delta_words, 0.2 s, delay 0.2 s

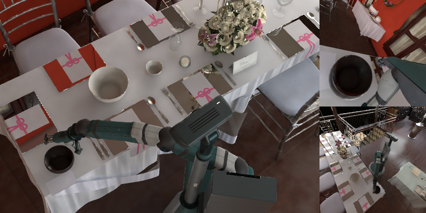R -357 1912 882, 0 100 0, -98 0 21, 96, tips 15 -34 109, 21 127 109, 4 128 110. Camera 1999, 4 86 50, 100 -4 0

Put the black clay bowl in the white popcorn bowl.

R left 2 down 1 near 7 tipaway 0t500499499i500500500m500500500
